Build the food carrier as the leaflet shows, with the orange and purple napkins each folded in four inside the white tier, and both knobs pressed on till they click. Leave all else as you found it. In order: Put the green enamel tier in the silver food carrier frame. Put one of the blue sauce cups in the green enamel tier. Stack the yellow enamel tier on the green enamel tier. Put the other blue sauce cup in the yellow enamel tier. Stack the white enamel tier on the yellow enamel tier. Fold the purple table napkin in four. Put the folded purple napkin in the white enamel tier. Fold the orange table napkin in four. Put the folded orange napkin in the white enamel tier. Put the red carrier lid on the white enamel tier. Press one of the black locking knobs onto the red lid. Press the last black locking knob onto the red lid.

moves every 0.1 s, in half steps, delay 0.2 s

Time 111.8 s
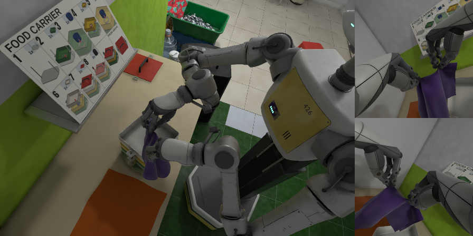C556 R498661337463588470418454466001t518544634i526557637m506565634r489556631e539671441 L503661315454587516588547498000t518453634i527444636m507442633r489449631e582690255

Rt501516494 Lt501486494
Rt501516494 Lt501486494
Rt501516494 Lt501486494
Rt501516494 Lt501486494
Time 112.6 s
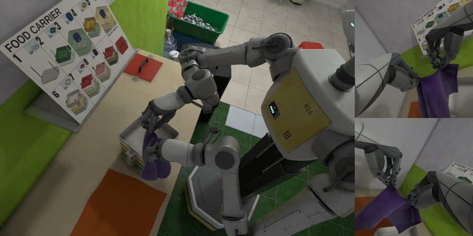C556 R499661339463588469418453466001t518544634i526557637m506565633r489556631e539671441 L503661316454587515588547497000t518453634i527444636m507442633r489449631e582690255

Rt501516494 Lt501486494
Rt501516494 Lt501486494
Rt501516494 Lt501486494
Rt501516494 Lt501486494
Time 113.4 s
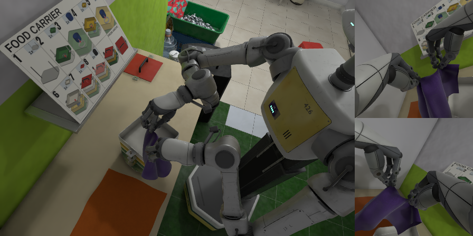C556 R498661339463588469418453466001t518544634i526557637m506565634r489556631e539671441 L503661316454587515588547497000t518453633i527445636m507442633r489449631e582690255

Rt501516494 Lt501486494
Rt501516494 Lt501486494
Rt501516494 Lt501486494
Rt501516494e512526484 Lt501486494
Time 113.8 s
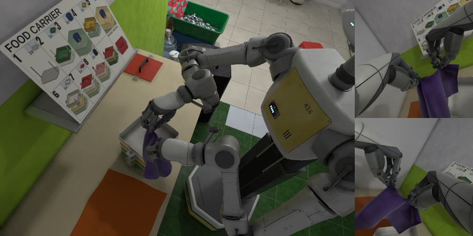C556 R498661339463588469418453466001t518544634i526557637m506565633r489556631e539671441 L503661316454587515588547497000t518453633i527444636m507442633r489449631e582690255

Rt501516494e530560460 Lt501486494
Rt501516494e542576443 Lt501486494
R503498499t501516494e545574434 Lt501486494
Rt501516494e549570427 Lt501486495
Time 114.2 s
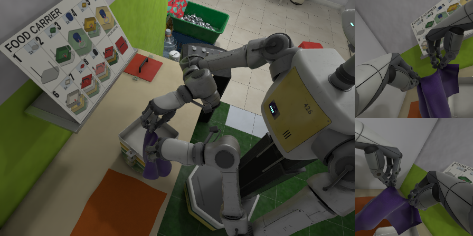C556 R498661339463588469418454466001t518544634i526557637m506565633r489556631e545681434 L503661316454588515588547497000t518453633i527445636m507442633r489449631e582690255

Rt501516494e550564421 Lt501486495
R503498499t501516494e552556417 Lt501486495
Rt501516494e553548413 Lt501486494
Rt501516494e540530435 Lt501486494
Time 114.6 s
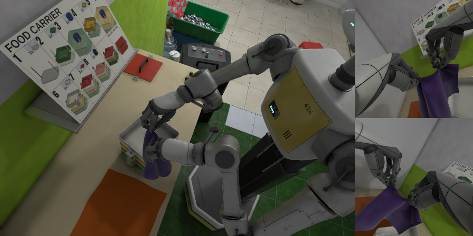C556 R499661339463588469418454466001t518544634i526557637m506565633r489556631e556695417 L503661316454588515588547497000t518453634i528444636m507442633r489449631e582690255

Rt501516494 Lt501486494
Rt501516494 Lt501486494
Rt501516494 Lt501486494
Rt501516494 Lt501486494
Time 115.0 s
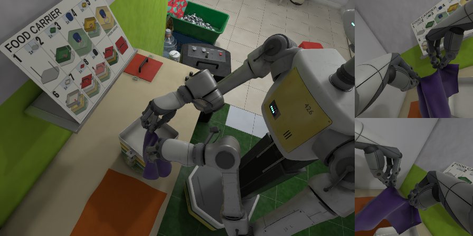C556 R499661339463588469418453466001t518544634i526557637m506565633r489556631e561699408 L503661316454587515588547497000t518453633i527444636m507442633r489449631e582690255

Rt501516494 Lt501486494
R511498502501504503500t501516494 L506498501498502499500t501486495
R527498502501512503500t501516494e497500505 L513498501498508496500t501486495
R541498501501522505500t501516494e492496509 L521496503494516494500t501486495
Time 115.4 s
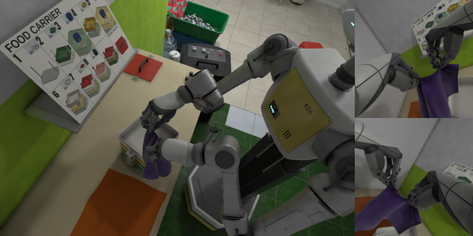C556 R499661339462587470418453467001t518544634i526557637m506565633r489556631e561700408 L503661316454588515588547497000t518453633i527445636m507442633r489449631e582690255

R552498502502528508500t501516494e498498496 L525496505492520493500t501486494
R559500502502530508500t501516494e509506473 L528496504492520491500t501486494
R562500501501532505500t501516494e514510455 L528498504490522490500t501486494
R561500498501532505500t501516494 L527498506490522490500t501486494
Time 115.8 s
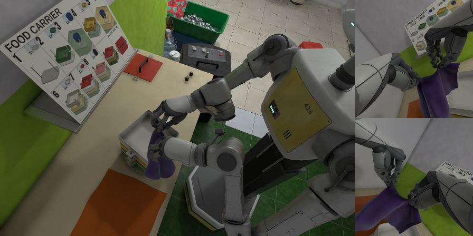C556 R509661340452585479416449483001t518544634i526557637m506565633r489556631e562700407 L508661317461591516589541482000t518453633i527444636m507442633r489449631e581687250

R562504496503534506500t501516494 L527502509493522489500t501486494
R561518498503534506500t501516494e555522444 L528514511493524489500t501486494
R561540498503534506500t501516494e595540455 L528536511492524491500t501486495
R559562497503532506500t501516494e616546475 L528558511492520491500t501486495
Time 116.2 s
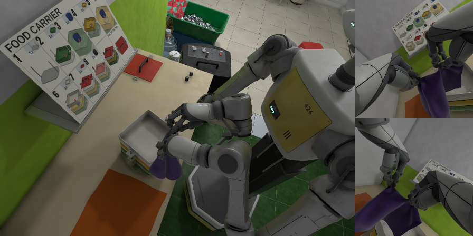C556 R522662340444582493417444504001t518544634i526557637m506565634r489556631e569703395 L514662318472595515588532464000t518453633i528445636m507442633r489449631e580683245

R550578497503528506500t501516494e607540502 L526576510493518492500t501486495
R540582498501522505500t501516494e592530516 L521580512493516492500t501486494
R531576499501518503500t501516494e572520519 L515572511494512494500t501486494
R523560500501514503500t501516494e559512511 L511556509496508495500t501486494
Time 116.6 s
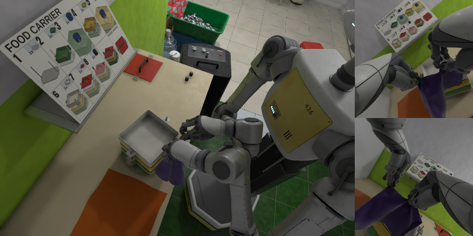C556 R533678339439579506423439520001t518544634i526557637m506565634r489556631e592712394 L520678320480597513583524450000t518453634i528444636m507442633r489449631e588687242

R516538500502508501500t501516494r500499500 L509538505498506496500t501486494
R512522500500504500500t501516494 L507520504t501486494
R506508501t501516494 L503508502500502500500t501486494
R502500504t501516494 Lt501486494
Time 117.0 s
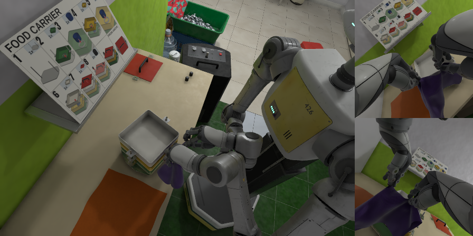C556 R536688339439578511426438525001t518545634i526557637m506565633r489555631e601714396 L522688321483598512581521446000t518453633i528445636m507442633r489449631e594690241

Rt501516494 Lt501486495
Rt501516494 Lt501486495
Rt501516494 Lt501486494
Rt501516494 Lt501486494
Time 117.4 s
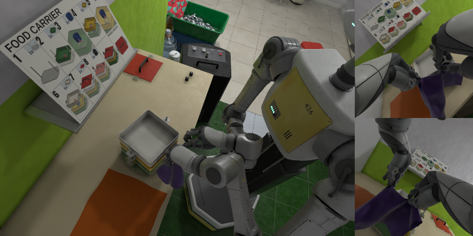C556 R536688339439578511425438525000t518545634i526557637m506565633r489555631e601714397 L521688321483598512581521445000t518453634i528444636m507442633r489449631e594690241

R501498505t501516494 L501496505t501486494
Rt501516494 Lt501486494
Rt501516494 Lt501486494
Rt501516494 Lt501486494
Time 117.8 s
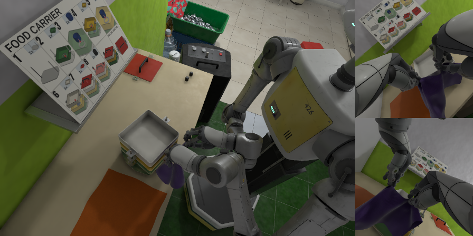C556 R536688339439578511425438525000t518545634i526557637m506565633r489555631e601714397 L521688321483598512581521445000t518453633i528444636m507442633r489449631e594690241

Rt501516494 Lt501486495
Rt501516494 Lt501486495
Rt501516494 Lt501486494
Rt501516494 Lt501486494
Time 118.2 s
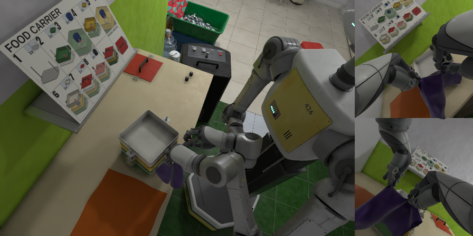C556 R536688339439578511425438525000t518545634i526557637m506565633r489555631e601714397 L521688321483598512581521445000t518453634i528444636m507442633r489449631e594690241

Rt501516494 Lt501486494
Rt501516494 Lt501486494
Rt501516494 Lt501486494
Rt501516494 Lt501486494
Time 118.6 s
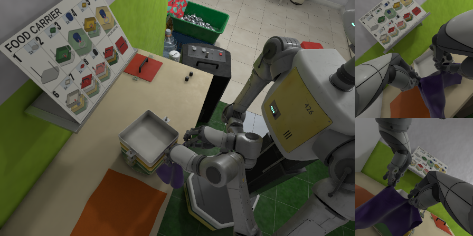C556 R536688339439578511425438525000t518545634i526557637m506565633r489555631e601714397 L521688322483598512581521445000t518453633i528444636m507442633r489449631e594690241

Rt501516494 Lt501486494
Rt501516494 Lt501486495
Rt501516494 Lt501486495
Rt501516494 Lt501486494
Rt501516494 Lt501486494
Rt501516494 Lt501486494
Rt501516494 Lt501486494
Rt501516494 Lt501486494
Rt501516494m500499500 Lt501486494
R497500505t501516494 L499500506t501486495
R482510520t501516494 L482510520t501486495
R465520533t501516494 L465520533t501486494
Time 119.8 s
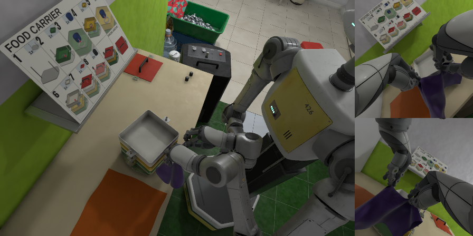C556 R536688340439578511425438525000t518545634i526558637m506565633r489555631e601714397 L521688322483598512581521445000t518453633i528445636m507442633r489449631e593690242

R455526541t501516494i496484494 L455524541t501486494
R452526544t501516494 L452526544t501486494
R452526544t501516494 L452526544t501486494
R454526540t502517493r500499500e479496548 L451526541t501486494
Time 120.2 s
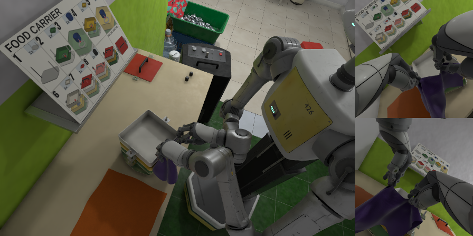C556 R526693348439579511425439525000t518545634i527557636m506564633r489555631e599714406 L512693330484598512581520445000t518453633i528444636m507442633r489449631e587691249

R455526539t502517493e479494548 L454526540t501486494
R455526539t502517493e484494544 L455526539t501486494
R457526538t502517493e486494540 L458524536t501486495
R461524535t502517493e488494537 L462524534t501486495
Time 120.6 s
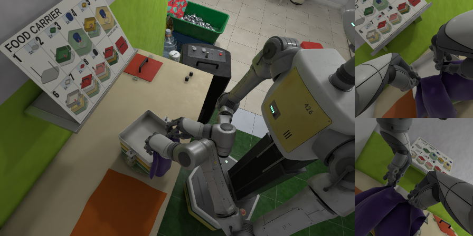C556 R515700356439579511425439525000t518545634i527556636m506564633r489554631e596713417 L501699338484598512581520445000t518453633i528445636m507442633r489449631e581691258

R465524533t502517493e488492532 L463524532t501486495
R467524529t502517494e489492531 L464524530t501486494
R468522528t502517494e490492526 L468522528t501487494
R469520526t502517493e489492524 L471520527t501487494
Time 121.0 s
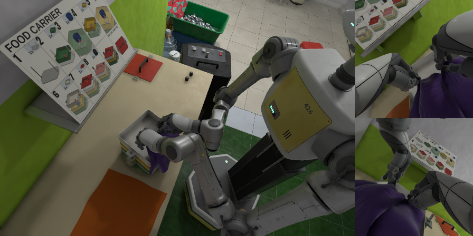C556 R506706364439579511425439525000t518545634i527556636m506564633r489554631e594712425 L491706346484598511581520445000t518452633i528444636m507442633r489449631e577691265

R472520525t502517493m500499500e490492522 L472520525t501487495
R472522525t502517493e490492522 L472522525t501487495
R472520525t502517493e488492521 L472522525t501488495e477484517
R473520523t502517493 L473518523t501488495e471476506
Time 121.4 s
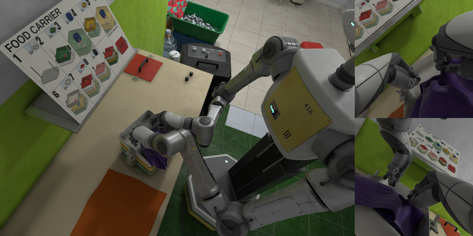C556 R499711369439579511425439525000t518545634i527556636m506564633r489554631e592710430 L485711351483598511581520445000t518451633i527446636m507442633r489449631e573690272

R477516519t502517493 L478514518t501488495e478482510
R485510514t502517493 L486510513t501488495i496509496r500496500
R494504506t502517493 L494506506t501488495
Rt502517493 Lt501488495i496509496
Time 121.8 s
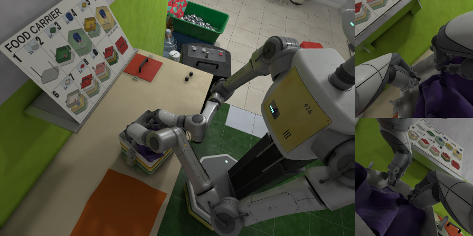C556 R494715374439579511425438525000t518545634i527556636m506563633r489554631e590709434 L479715356483598511581520445000t518451633i527446636m507442633r488448631e569687274

Rt502517493 Lt500496499i497505498m500498501
Rt502517493 Lt500501500i499501499m500497501
R503498499t502517493 Lt500501499
Rt502517493 Lt500500499i500501500
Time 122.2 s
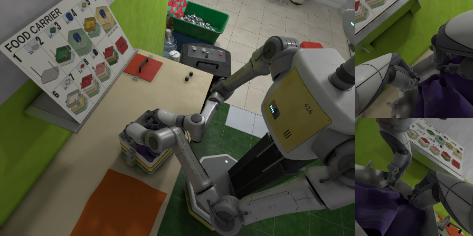C556 R494715374439578511425438525000t518545634i527556636m506563633r489554631e590709434 L479715356483598512581521445000t518454634i525445636m507441634r488445631e568687275

R504498498t502517493 L502498497t500500499
Rt502517493 Li500499499
R502498497t502517493 L502498497
Rt502517493
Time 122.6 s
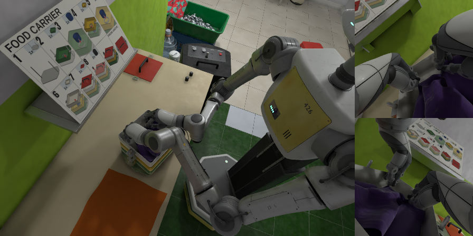C556 R494715374439578511425438525000t518545634i527556636m506563633r489554631e590709434 L479715356483598512581521445000t518455633i526445636m507439634r488445631e569687274

Rt502517493 Lt501495498i499505498m500501500r500504500
Rt502517493 Lt502488496i498508497m500503499
R502484497500498500500t502517493 L505482496501498503500t503484495i498510496m499504499
R503460495500494500500t502517493 L508460491502496504500
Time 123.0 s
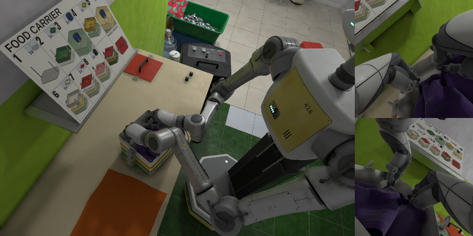C556 R494715374439578511425438525000t518545634i527556636m506563633r489554631e590709434 L479715356483598512581521445000t518456633i525448635m507440634r488448631e569687274

R502442492500490500500t502517493 L511444485504494505500i497510496
R501436491500488500500t502517493e472490509 L512436484504492505500
R501432491500488500500t502517493e465488508 L512432484503492506500i496506497r500496500
R501430491498486499500t502517493e466486506 L512432484505492507500t501496498i497501499m501497501
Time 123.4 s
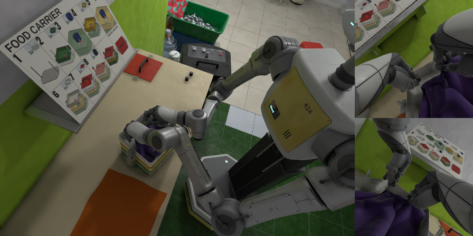C556 R494704372439579507424439520000t518544634i527556636m506563633r489554631e587708435 L480704353479597513583525450000t518453633i528448635m506443633r488449631e569686272

R500430488499484497500t502517493e465484505 L514430480507490508500t500501500i498499500m501496501
R499426486501482498500t502517493e458482506 L517428475507488508500i499499500
R498426483500478500500t502517493e455478511 L520430473507486511500i500499500
R497426477498474499500t502517493e451472513 L522428469509484512500t500499499
